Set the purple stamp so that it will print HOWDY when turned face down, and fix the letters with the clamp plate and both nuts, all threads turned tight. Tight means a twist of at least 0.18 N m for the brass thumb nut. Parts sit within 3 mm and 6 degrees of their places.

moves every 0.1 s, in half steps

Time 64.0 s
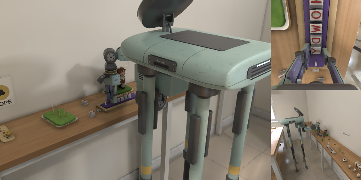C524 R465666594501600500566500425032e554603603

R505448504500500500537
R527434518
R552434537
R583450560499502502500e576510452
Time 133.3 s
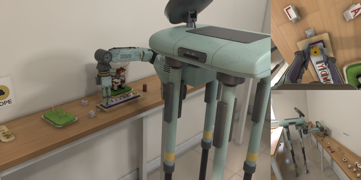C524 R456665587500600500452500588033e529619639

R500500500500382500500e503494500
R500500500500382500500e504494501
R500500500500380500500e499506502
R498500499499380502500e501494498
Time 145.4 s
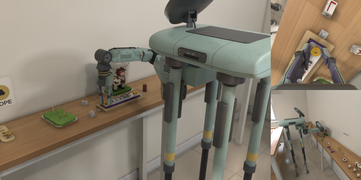C524 R456665587500600500402500519033e529619639

R500500500500378500500e498498499
R500500500500382500500e497506500
R500500500500380500500e504494501
R500500500500380500500e502500501
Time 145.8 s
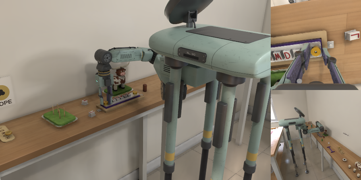C524 R456665587500600500423500436033e529618639

R500500500500380500500e502500501
R500500500500384500500e500500500
R500500500500398500500e499508502
R500500500500418500486
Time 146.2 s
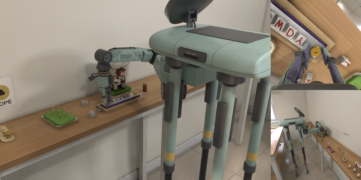C524 R456665587500600500492500400033e529619639

R500500500500464500500
R500500500500514500500
R500500500500560500500e507478498
R500500500500594500500
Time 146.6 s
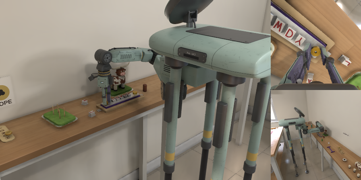C524 R456665587500600500473500404025e529619639

R500500500500610500500e512460494
R500500500500616500500
R500500500500622500492e512456491
R500500500500620500500
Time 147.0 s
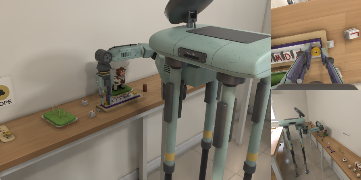C524 R456665587500600500409500459025e531611637

R500500500500620500500e510454487
R500500500500620500500
R500500500500622500500e501488496
R500500500498620499500
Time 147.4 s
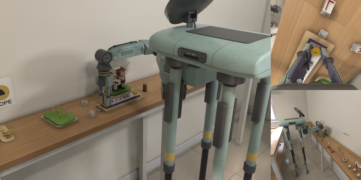C524 R456665587500600500411500545025e533604635

R500500500498620499500e499504502
R500500500500620500500
R500500500500620500500e496504499
R500500500498622499500
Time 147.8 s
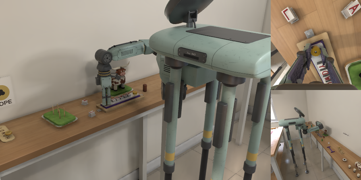C524 R456665587500600500479500598025e533604635

R500500500498622499500e497504500
R500500500500622500500
R500500500500618500500e499506502
R500500500500620500500
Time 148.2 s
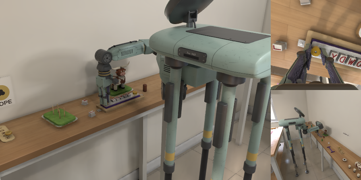C524 R456665587500600500563500578025e533603635

R500500500500606500500e498510503
R500500500500586500500e498512503
R499500502500566500500
R499500502500552500500
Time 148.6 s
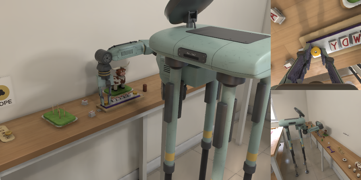C524 R456665587500600500595500530025e533604635

R499500502500532500500
hold
hold
R500498500500502500510
